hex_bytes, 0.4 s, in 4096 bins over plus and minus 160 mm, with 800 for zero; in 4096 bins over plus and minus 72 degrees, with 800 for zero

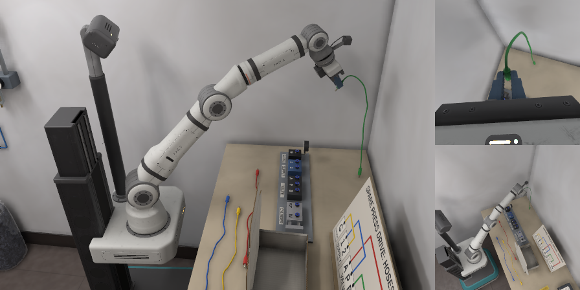R 395 590 1301, 50 82 27, 26 16 -95, 11. Base. Camera 965, -2 54 84, 100 5 0

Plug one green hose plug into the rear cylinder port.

78C90A7C577A7C05ECFFF800800800
